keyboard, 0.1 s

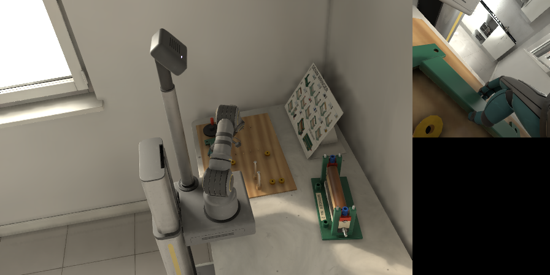R -117 1511 1495, 0 100 0, -99 0 -14, 30, tips 12 18 104, 20 60 106, 4 61 106. Base. Camera 2283, -8 67 73, 99 12 0

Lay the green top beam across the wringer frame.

> d12 r12 s2 e5 x15
